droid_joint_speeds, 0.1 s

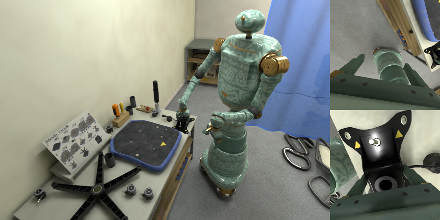R joints 19 31 -56 59 57 -59 -3, 331 -303 680, 1 0 -100, 71 -70 0, 95. L joints 5 -3 0 102 55 -133 46, 365 195 879, -1 -15 -99, -8 -99 15, 110. Torso joints 469. Base. Camera 940 914 1745, -28 -78 -57, -93 37 -5

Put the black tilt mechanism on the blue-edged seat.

[0.01, -0.02, 0.00, -0.03, 0.02, 0.00, -0.02, 0.59, 0.01, 0.00, 0.00, -0.01, 0.00, 0.00, 0.00, 0.00, 0.000, 0.000, 0.000, 0.00]
